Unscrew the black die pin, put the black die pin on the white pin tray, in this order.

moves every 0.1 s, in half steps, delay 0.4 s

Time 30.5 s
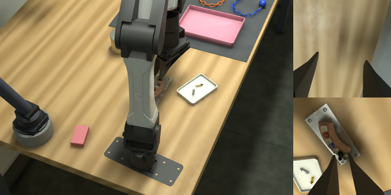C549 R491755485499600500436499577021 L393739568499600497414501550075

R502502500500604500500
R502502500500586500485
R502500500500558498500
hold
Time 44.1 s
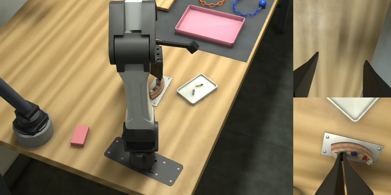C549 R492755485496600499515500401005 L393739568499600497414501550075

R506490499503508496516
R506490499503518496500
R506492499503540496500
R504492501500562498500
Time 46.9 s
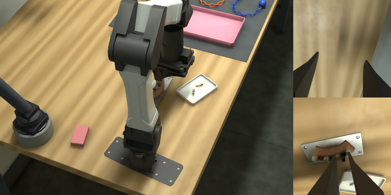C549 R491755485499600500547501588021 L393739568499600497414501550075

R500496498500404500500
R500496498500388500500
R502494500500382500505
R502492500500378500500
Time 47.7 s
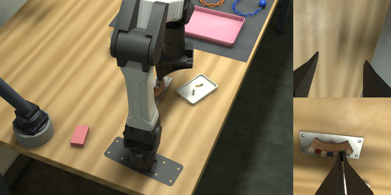C549 R491755485500600501497499600005 L393739568499600497414501550075

R505490505502378498500
R503488505502378498500
R503488505502380498500
R503490505502378498500
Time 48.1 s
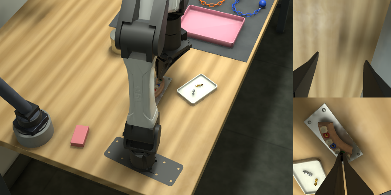C549 R492755485498600500418498558005 L393739568499600497414501550075

R504490503502378498500
R504488501504378499500
R504488501506380499500
R504488501506380499500
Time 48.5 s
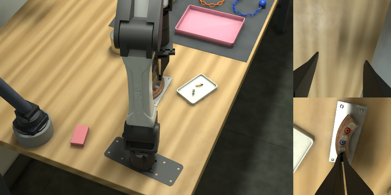C549 R492755485498600500401498490005 L393739568499600497414501550075

R506488501504376499500
R506488501504378499500
R506488501506388497500
R504488501506406497500
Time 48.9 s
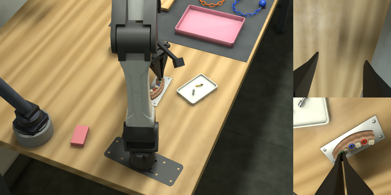C549 R492755485497600499439498421005 L393739568499600497414501550075

R504488501505442497500
hold
R504488499502494498500
hold
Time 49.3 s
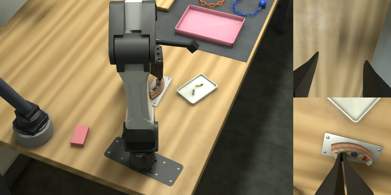C549 R492755485496600499516500401005 L393739568499600497414501550075

hold
R504490499502508498516
R504490499502518498500
R504490499502540498500
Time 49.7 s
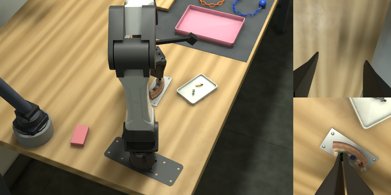C549 R492755485497600499541500409005 L393739568499600497414501550075

R506492501500564498500
R504494503498590498500
R500498500496608497500
R498500498496618497500
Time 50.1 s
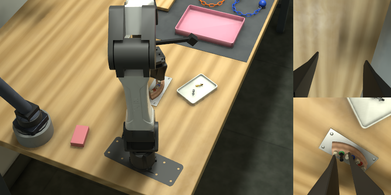C549 R492755485497600499537500407021 L393739568499600497414501550075

R498500500496618497500
R498498502498620500500
R502498502498622500500
R502498500498624500500
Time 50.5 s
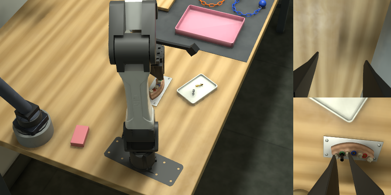C549 R493754485498600501482500402021 L393739568499600497414501550075

R500500500496620499500
R500500500498622500500
R502500502498622500500
R502500502498624500500
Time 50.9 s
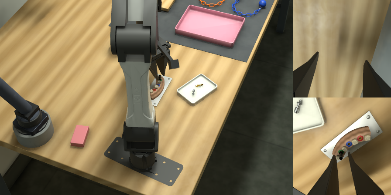C549 R492754485498600501416499446021 L393739568499600497414501550075

R502500502498622500500
R502502500498622500500
R501502496498620500500
R501500496500620498500
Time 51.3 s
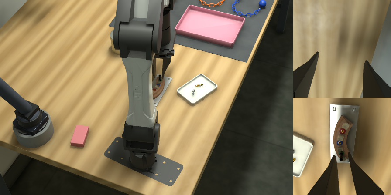C549 R492754484499600500402499522021 L393739568499600497414501550075

R500500498500622498500
R502500500500620498500
R502500500498616500500
R502502498500604500500
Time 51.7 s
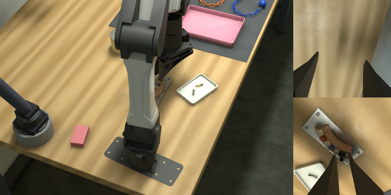C549 R491755485498600500462500592021 L393739568499600497414501550075

R502502498500584498485
R502502498500558498500
R502500498
R500498498500480500500
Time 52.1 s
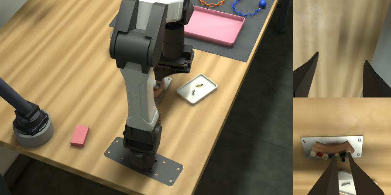C549 R491755485499600500540501592021 L393739568499600497414501550075

R500498498500436500500
R500496498500402500497
R500496500500386500500
R500494500500382500500
